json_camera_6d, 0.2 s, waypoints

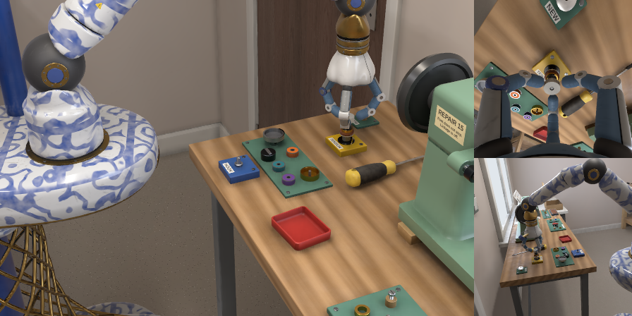R 217 -73 1386, 3 85 53, 68 37 -63, 32, tips 0 -24 133, 20 12 133, -21 12 132. Base. Camera 738, -3 -85 -53
{"arm": {"position": [0.217, -0.073, 1.386], "rotation": [0.728, -0.384, 0.568, 0.685, 0.367, -0.629], "gripper": 0.032, "thumb": [0.000, -0.024, 0.133], "index": [0.020, 0.012, 0.133], "middle": [-0.021, 0.012, 0.132]}, "base": [0.000, 0.000, 0.000]}

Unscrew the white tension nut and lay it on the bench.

{"arm": {"position": [0.217, -0.073, 1.386], "rotation": [0.960, -0.175, 0.218, 0.278, 0.502, -0.819], "gripper": 0.032, "thumb": [0.000, -0.024, 0.132], "index": [0.020, 0.012, 0.132], "middle": [-0.021, 0.012, 0.132]}, "base": [0.000, 0.000, 0.000]}
